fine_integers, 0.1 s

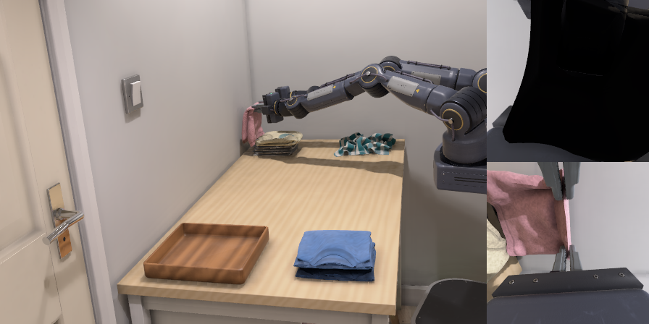R 905 -87 189, 98 17 -12, 11 4 99, 7. L 881 12 191, 96 -26 -11, -12 -4 -99, 5. Base. Camera -239 1929 634, 51 -81 -28, -86 -51 -8
90526,-8713,18863,11888,14359,12554,682,88069,1152,19074,-12002,14678,-13853,466,0,0,0

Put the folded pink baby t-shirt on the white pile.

88440,-9233,18459,12240,14794,12215,629,86053,705,18530,-12499,14984,-13715,0,-3,-10,-2
